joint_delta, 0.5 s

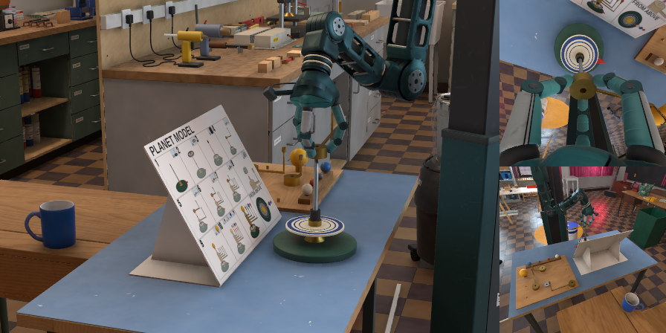R joints -82 2 124 16 -94 159, 100 324 225, 1 -8 -100, 33 -94 8, 36, tips 0 -26 152, 23 13 152, -23 13 152. Torso joints 840. Base. Camera -968 1609 647, 67 -69 -27, -71 -70 0

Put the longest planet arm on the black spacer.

R500495490499514495485t500510497i486493494m515491493 B500500500
